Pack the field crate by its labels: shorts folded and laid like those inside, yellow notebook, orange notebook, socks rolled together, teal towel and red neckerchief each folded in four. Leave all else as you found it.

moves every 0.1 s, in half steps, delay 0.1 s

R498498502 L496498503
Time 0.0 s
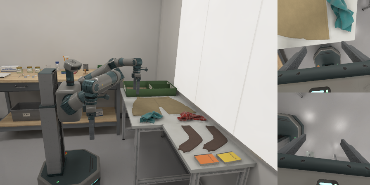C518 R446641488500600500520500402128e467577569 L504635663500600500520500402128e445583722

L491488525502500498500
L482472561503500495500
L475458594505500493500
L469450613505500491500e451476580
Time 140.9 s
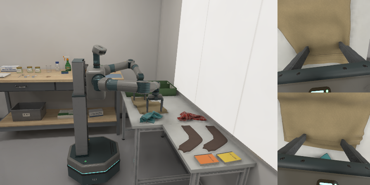C518 R550689677500600500598500521128e518605601 L514689757500600499402500479110e482600833

R504474473 L493476523
R502448486 L494450513
R499426496 L497430505
R498420502500498500472 L496422501500498500490
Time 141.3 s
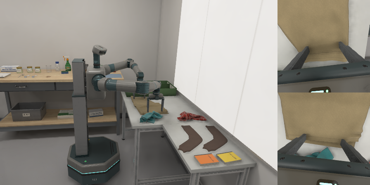C518 R551685673500600500598500521128e515604597 L514685760500600500402500479110e480599836

R502432516500484500500e504466518 L497434490500484500500e497458490
R508450529500470500500 L495450478500470500500
R514462540500460500500 L494464469500460500500
R516466542500456500500 L493468467500456500500
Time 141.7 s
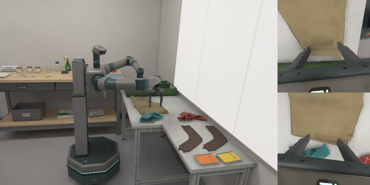C518 R552674676500600500594500533100e516597600 L513674758501600500406500467100e479590834

R514468542500454500500 L493468465500454500500
R514468542498452500500 L493468465500452500500
R514468544500452500500 L493468465500452500500
R514468544500454498500 L493468465500454500500e514470468
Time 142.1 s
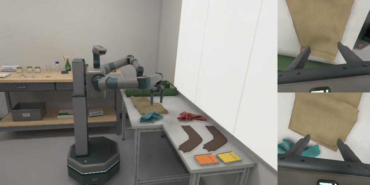C518 R555669682500600500584500555100e518596605 L512669753501600500416500445100e480587831

R514468544500454498500 L493470465500454500500e512468468
R514468544500454498500 L493468465500454500500
R514468544500454500500e515486548 L491468465500454500500
R514468542500454500500 L493468465498454500500
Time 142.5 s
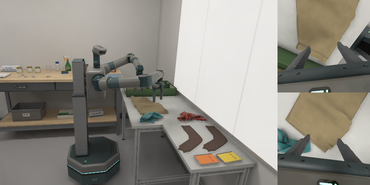C518 R558663690500600500564500577100e522594614 L511664746500600500436501423100e483580824

R514468544500454500500 L493468465498454500500
R516468542500454500500 L493470465498454500500
R514468544500452500500 L493468465500454500500
R514468542500454498500 L493468465500454500500
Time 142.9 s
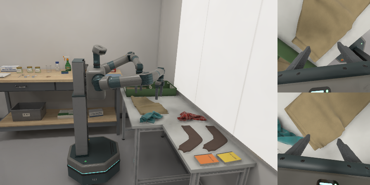C518 R561659697500600500544500590100e523592620 L511659741500600500456500410100e483576820

R514468544500454498500 L491468465500452500500
R514470540500456498500 L491470467500456500500e501468467
R508478529500468500500 L493480477500468500500e501476476
L496488488
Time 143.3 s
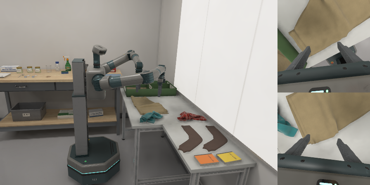C518 R564654704500600500519500598100e525591627 L510654735500600500481500402100e484571815

R501494506
hold
hold
hold
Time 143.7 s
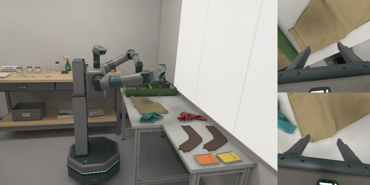C518 R564653705500600500514500599100e525591630 L509653734500600500486500401100e484569813

R490522516500492500520e504508512 L497522478500492500520
R484546531500482500500 L496548458500482500500
R478568544500476500500 L496568440500476500500
R478574545500474500500 L497574436498474500500
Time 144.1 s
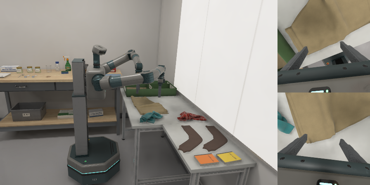C518 R563658708500600500508500600120e526592631 L509658730500600500492500400120e486569810

R476574548502474498500 L497574436498474500500
R475572550502472498500 L495572436498474498500
R475572550500472500500e510540541 L495572434500472498500e536530428
R478570545500474500500 L495572438500474498500
